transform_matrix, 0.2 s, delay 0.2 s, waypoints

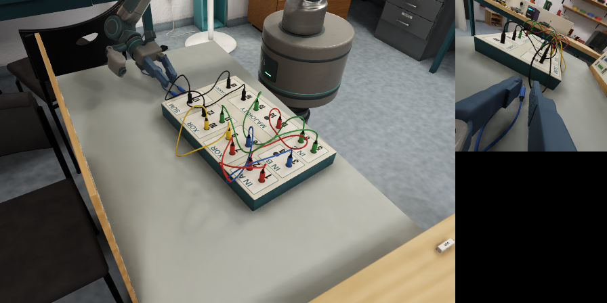R 586 133 807, -37 86 -35, 90 43 10, 18. Base. Camera 759 1055 1402, -28 -66 -70, -93 36 3
matrix: -0.240 0.897 -0.371 0.586 0.278 0.429 0.859 0.133 0.930 0.103 -0.353 0.807; gripper: 0.018
base: 0.000 0.000 0.000

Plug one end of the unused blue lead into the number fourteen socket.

matrix: -0.265 0.860 -0.436 0.584 0.265 0.499 0.825 0.138 0.927 0.103 -0.360 0.805
base: 0.000 0.001 0.000
